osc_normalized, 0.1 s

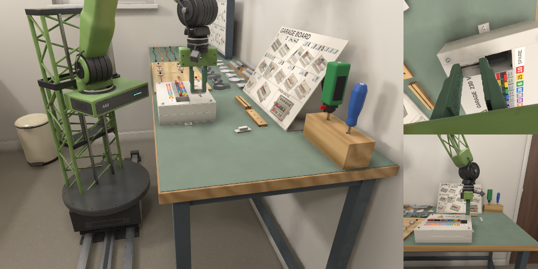R 715 -112 100, 0 0 -100, -74 -67 0, 27. Base. Camera 1187 -833 377, -48 76 -45, 84 54 0

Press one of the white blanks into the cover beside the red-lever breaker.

[-0.084, -0.025, -0.018, 0.002, -0.004, 0.005, 0.64, 0.000, 0.000, 0.000]
